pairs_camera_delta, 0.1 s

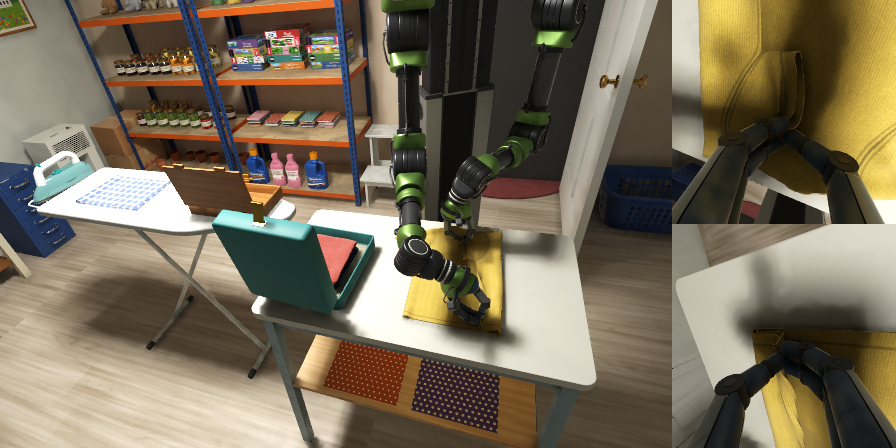R 359 231 1004, 53 77 36, -78 27 57, 0, tips 0 -3 145, 12 6 146, -12 6 146. L 401 47 1255, 33 80 49, -92 16 36, 0, tips 0 6 144, 12 -3 147, -12 -5 147. Base. Camera 846, -12 -80 -58

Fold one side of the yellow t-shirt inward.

R: position x=-1 y=-1 z=-1 grip=+23 thumb thumb_x=+0 thumb_y=-21 thumb_z=+0 index index_x=+0 index_y=+18 index_z=+0 middle middle_x=+0 middle_y=+18 middle_z=+0 | L: position x=-1 y=+0 z=+0 grip=+24 thumb thumb_x=+0 thumb_y=+19 thumb_z=+0 index index_x=+0 index_y=-23 index_z=-1 middle middle_x=+0 middle_y=-20 middle_z=-1
